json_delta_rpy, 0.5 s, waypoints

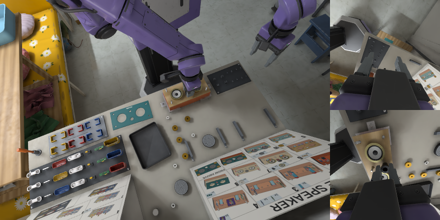R 396 -94 84, 0 0 -100, 98 -21 0, 23. L 466 198 141, 0 0 -100, 100 5 0, 63. Base. Camera 643 -291 685, -36 11 -93, 54 83 -11

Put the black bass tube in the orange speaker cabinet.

{"right": {"position": {"x": 0.0, "y": -0.1, "z": -12.9}, "grip": 0.00}, "left": {"position": {"x": 0.0, "y": 0.1, "z": -0.1}}}
